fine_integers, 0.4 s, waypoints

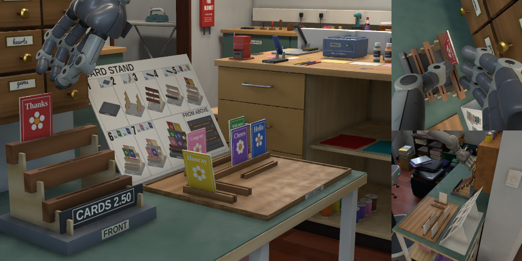R 780 193 291, 52 26 -81, 72 -64 26, 11, tips 0 -18 176, 30 16 178, 0 16 178, -30 16 179. Base. Camera 174 1230 448, 30 -93 -22, -95 -31 0
77960,19290,29106,-26730,-13343,-9680,1117,0,-1825,17591,3034,1648,17826,0,1622,17796,-3034,1590,17861,0,0,0

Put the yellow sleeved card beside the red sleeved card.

70787,13328,24121,-30518,-7861,-8882,1103,0,-1845,17589,3034,1629,17758,0,1561,17795,-3034,1514,17867,5,0,-3
